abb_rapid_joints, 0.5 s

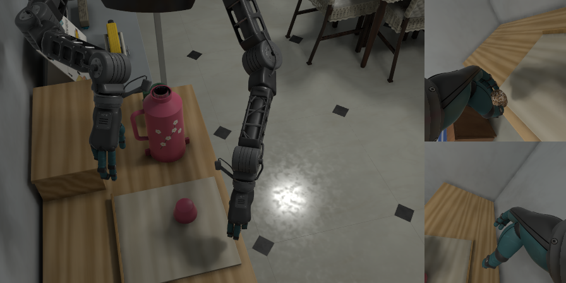R joints 85 5 -73 56 45 -81 57, 718 2 430, 1 0 -100, 99 -13 1, 83, tips 15 -2 124, 24 96 125, 6 95 125, -10 41 66. L joints 43 28 -45 53 42 -42 9, 699 301 94, 0 0 -100, -99 11 0, 37, tips 15 -21 124, 24 -73 126, 6 -72 125, -10 -42 56. Torso joints 486. Base. Camera 1380 248 1263, -66 -1 -75, -2 100 0
T_ROB_R: MoveAbsJ [85.4,4.5,-72.8,56.4,45.4,-80.5,56.9], vmax, fine, tool0;
T_ROB_R: g_MoveTo 82.5;
T_ROB_R: Set_thumb [15.1,-2.0,124.4];
T_ROB_R: Set_index [23.5,95.8,125.5];
T_ROB_R: Set_middle [6.3,95.3,125.2];
T_ROB_R: Set_ring [-10.0,40.5,66.0];
T_ROB_L: MoveAbsJ [43.1,27.9,-45.0,53.0,41.9,-41.9,9.4], vmax, fine, tool0;
T_ROB_L: g_MoveTo 36.6;
T_ROB_L: Set_thumb [15.2,-21.1,124.1];
T_ROB_L: Set_index [23.7,-73.0,125.6];
T_ROB_L: Set_middle [6.4,-72.4,125.0];
T_ROB_L: Set_ring [-10.0,-42.0,55.9];
Set_torso [486.0];
Set_base [0.0,0.0,0.0];

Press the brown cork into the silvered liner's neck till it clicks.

T_ROB_R: g_MoveTo 82.9;
T_ROB_R: Set_thumb [15.3,-2.0,124.4];
T_ROB_R: Set_index [23.7,96.0,125.5];
T_ROB_R: Set_middle [6.3,95.7,125.1];
T_ROB_R: Set_ring [-10.0,40.6,65.6];
T_ROB_L: MoveAbsJ [42.8,31.3,-48.0,67.5,46.5,-48.7,5.6], vmax, fine, tool0;
T_ROB_L: g_MoveTo 21.6;
T_ROB_L: Set_thumb [16.2,-35.3,121.1];
T_ROB_L: Set_index [22.9,-65.9,124.4];
T_ROB_L: Set_middle [6.3,-65.8,123.0];
T_ROB_L: Set_ring [-9.9,-42.0,55.7];
